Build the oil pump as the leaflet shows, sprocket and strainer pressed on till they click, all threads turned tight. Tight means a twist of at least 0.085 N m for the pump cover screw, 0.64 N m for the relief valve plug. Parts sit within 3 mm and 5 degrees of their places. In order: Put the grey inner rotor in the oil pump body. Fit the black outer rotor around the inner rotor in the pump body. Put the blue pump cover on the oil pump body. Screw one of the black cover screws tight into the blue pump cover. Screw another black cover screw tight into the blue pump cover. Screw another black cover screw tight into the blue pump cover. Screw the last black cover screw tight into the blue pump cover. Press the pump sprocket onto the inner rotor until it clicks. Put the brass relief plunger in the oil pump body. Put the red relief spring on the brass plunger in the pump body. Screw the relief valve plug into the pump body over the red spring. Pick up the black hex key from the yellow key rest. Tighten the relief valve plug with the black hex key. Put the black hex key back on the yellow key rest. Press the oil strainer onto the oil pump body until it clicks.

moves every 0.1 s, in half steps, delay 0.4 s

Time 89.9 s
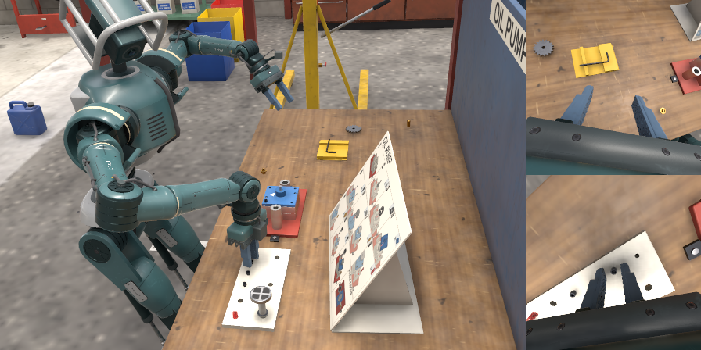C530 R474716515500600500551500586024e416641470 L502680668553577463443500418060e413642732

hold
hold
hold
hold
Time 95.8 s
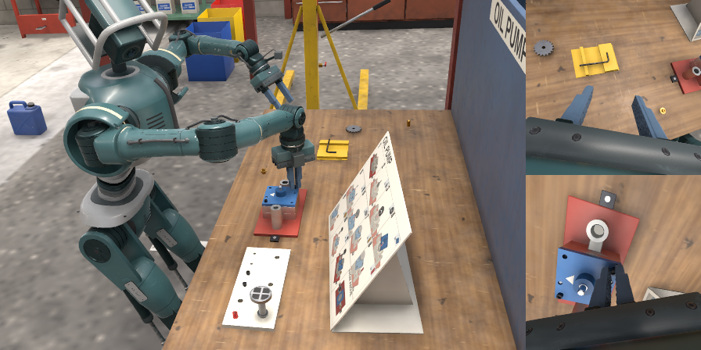C530 R504704580500600500598500522009e461634519 L502680668553577463443500418060e413642732

R501504502500612500500e500486507
R501504502500614497500
R503504500500614497500
R503504500500612500500
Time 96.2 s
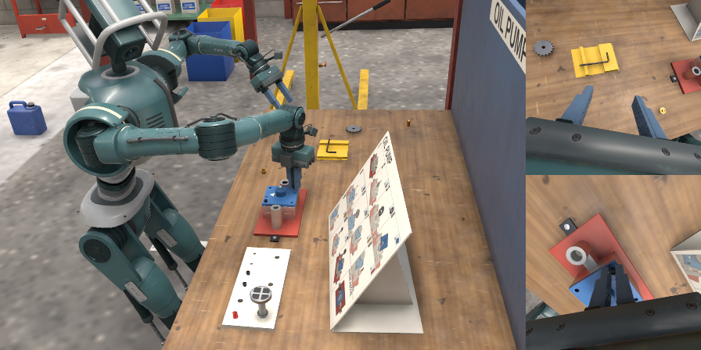C530 R503704580500600501580500440009e461633519 L502680668553577463443500418060e413642732

R503504500500614500500
R503504500500612497500
R503502500500614497500e500480510
R502502499500614500500
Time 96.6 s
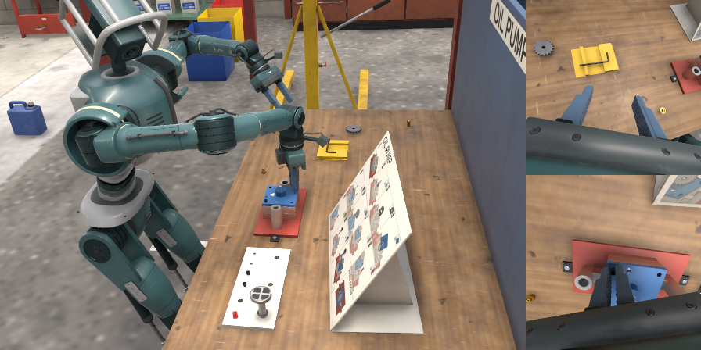C530 R503704580500600501507501400009e461630520 L502680668553577463443500418060e413642732

R502502499500614500500
R502502499500612500500
R502502499500614500500
R502502499499604498500
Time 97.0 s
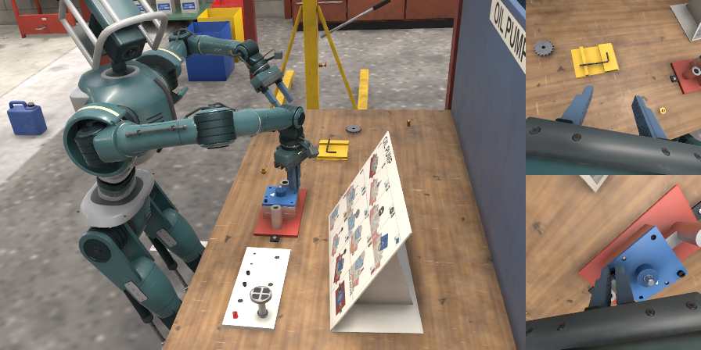C530 R503704581500600500428500430009e461627522 L502680668553577463443500418060e413642732

R502502499499566498500
R502502499500522500500
hold
hold
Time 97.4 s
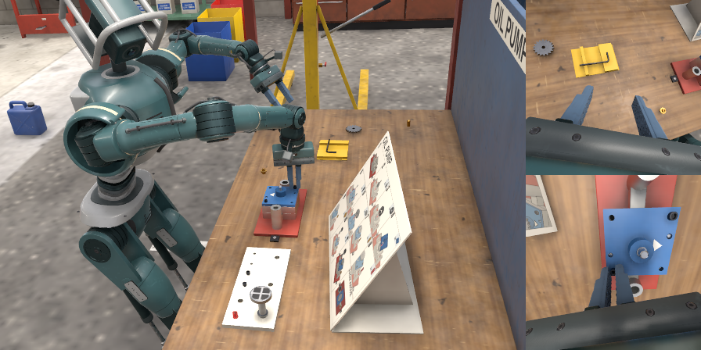C530 R504704581500600501400500508009e461624523 L502680668553577463443500418060e413642732

R500502497500450500510
R500502497500402500506
R500502500500386500500
R500500503500386500500
